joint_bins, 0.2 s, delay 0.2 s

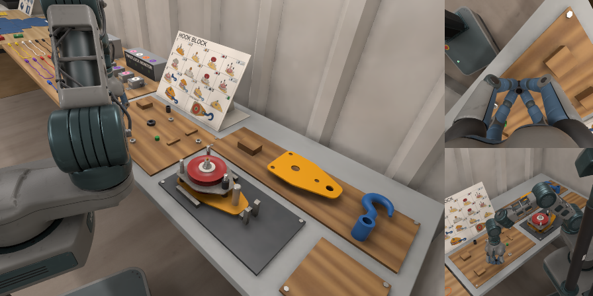R joints 7 -90 37 89 0 54 64, 281 416 50, 0 0 -100, 95 31 0, 14, tips 0 -16 157, 16 0 157, 0 17 157, -17 0 157. Torso joints 580. Base. Camera 252 -461 540, 38 70 -60, 90 -44 5

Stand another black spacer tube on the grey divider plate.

150 121 105 152 128 127 114 0 128 128 128 128 128 128 128 128 128 128 128 128 128 128 128 128
